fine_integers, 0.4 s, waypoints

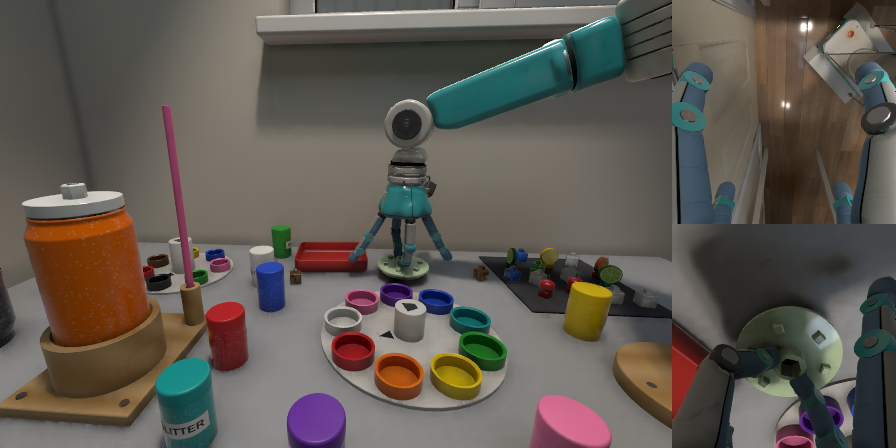R 433 -468 35, 1 0 -100, -79 62 0, 15, tips 0 -13 121, 81 0 120, 0 16 122, -81 0 120. L 389 266 341, 0 0 -100, 0 -100 0, 126, tips 0 73 123, 73 0 123, 0 -73 123, -73 0 123. Base. Head -42 16. Camera 147 -63 233, 71 -64 -28, -67 -74 0
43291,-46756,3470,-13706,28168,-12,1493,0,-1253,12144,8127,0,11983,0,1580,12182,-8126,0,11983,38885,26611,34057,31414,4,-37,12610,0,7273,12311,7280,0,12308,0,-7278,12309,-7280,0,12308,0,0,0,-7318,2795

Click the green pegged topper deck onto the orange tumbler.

44547,-43104,9882,-12159,28863,-19,27,0,1519,9875,8536,0,11696,0,-2429,8533,-8536,0,11696,38894,26630,34049,31411,-1,-31,12610,0,7273,12312,7281,0,12308,0,-7278,12309,-7280,0,12308,15,0,-7,-7312,2794
